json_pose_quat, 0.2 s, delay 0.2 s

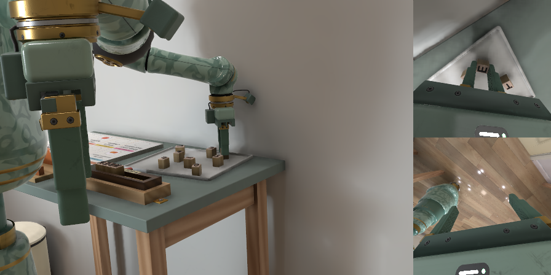R 247 -652 245, 0 0 -100, 0 -100 0, 110. L 583 247 30, -1 0 -100, -5 -100 0, 24. Base. Camera 277 -1081 373, 19 96 -22, 98 -20 -6
{"right": {"position": [0.247, -0.652, 0.245], "rotation": [0.000, 1.000, 0.000, -0.001], "gripper": 0.110}, "left": {"position": [0.583, 0.247, 0.030], "rotation": [0.001, 1.000, -0.026, -0.004], "gripper": 0.024}, "base": [0.000, 0.000, 0.000]}

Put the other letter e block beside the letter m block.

{"left": {"position": [0.583, 0.247, 0.042], "gripper": 0.000}}
